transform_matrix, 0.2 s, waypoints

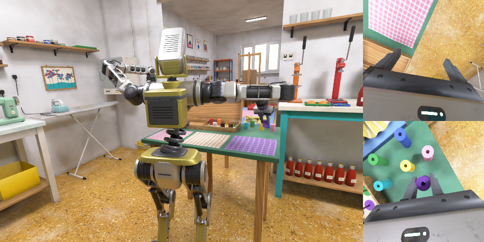R 447 -505 76, 35 -23 -91, -55 -84 0, 31. L 413 280 243, 0 0 -100, 0 100 0, 110. Base. Camera -854 -284 399, 94 26 -23, 26 -97 -5
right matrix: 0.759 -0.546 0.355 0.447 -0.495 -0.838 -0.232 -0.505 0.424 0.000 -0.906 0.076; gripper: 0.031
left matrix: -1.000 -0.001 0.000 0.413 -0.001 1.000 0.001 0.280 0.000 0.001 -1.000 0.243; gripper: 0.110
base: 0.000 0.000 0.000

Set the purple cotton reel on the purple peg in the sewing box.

right matrix: 0.760 -0.545 0.354 0.466 -0.494 -0.838 -0.231 -0.454 0.422 0.001 -0.906 0.108; gripper: 0.026
left matrix: -1.000 -0.001 0.000 0.413 -0.001 1.000 0.000 0.280 0.000 0.000 -1.000 0.243
